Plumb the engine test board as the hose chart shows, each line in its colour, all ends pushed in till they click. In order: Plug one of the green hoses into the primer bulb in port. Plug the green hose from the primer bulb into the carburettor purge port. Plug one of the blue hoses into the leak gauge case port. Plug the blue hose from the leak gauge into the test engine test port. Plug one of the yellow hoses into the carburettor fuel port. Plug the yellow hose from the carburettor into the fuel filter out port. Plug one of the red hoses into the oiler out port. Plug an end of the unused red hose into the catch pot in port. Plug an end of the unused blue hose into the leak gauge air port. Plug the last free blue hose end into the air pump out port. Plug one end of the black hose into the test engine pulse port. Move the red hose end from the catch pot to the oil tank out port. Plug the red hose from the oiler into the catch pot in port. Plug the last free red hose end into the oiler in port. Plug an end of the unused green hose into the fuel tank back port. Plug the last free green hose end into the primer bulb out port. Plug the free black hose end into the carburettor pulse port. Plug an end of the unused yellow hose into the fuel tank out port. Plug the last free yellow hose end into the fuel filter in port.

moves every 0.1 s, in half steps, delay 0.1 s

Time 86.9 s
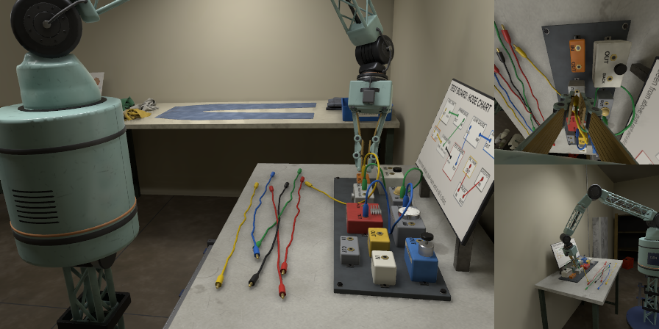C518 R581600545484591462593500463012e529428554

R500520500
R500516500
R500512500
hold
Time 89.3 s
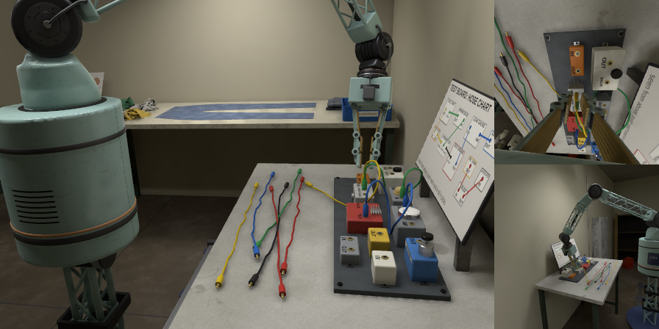C518 R582592550486592463593500464023e525420555

R496414515526488512500
R487428510532486513500
R478442512536486512506
R469460519536486512500
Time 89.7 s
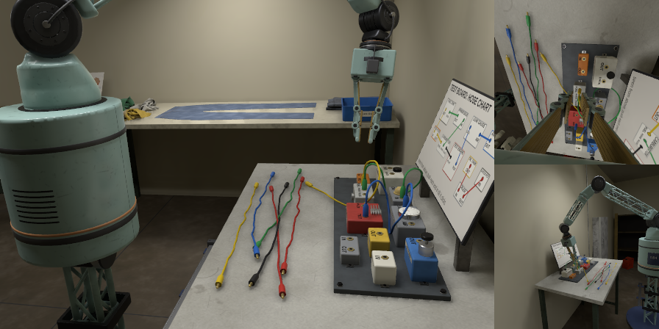C518 R581575553483596477596511474023e519405546

R461472524538486510512
R454484528538486510500
R452492528540486508509
R454502530540486508500
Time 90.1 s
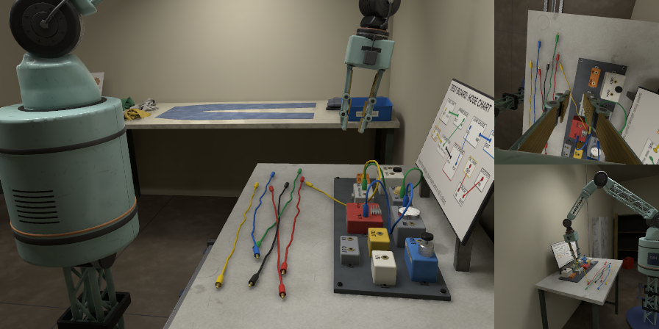C518 R572570559479598499597520489040e516397538

R452504528542488508507
R450510530541488506500
R452514528541488504500
R454520528541488502500
